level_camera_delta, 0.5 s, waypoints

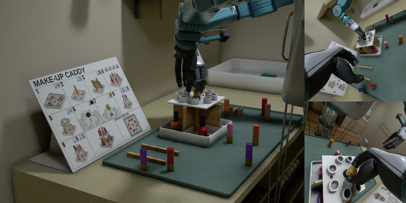R 143 383 1451, 0 100 -2, 18 -2 -98, 36, tips 15 21 125, 24 72 126, 7 73 125. L 87 303 1181, 0 100 0, 21 0 -98, 42, tips 15 -18 124, 23 -75 126, 6 -75 125. Base. Camera 562, -1 28 96, 100 2 0

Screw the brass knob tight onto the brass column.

R500500501502496500498t500503500i500497500m500498500 L500500501500500500501t500500500m500500500
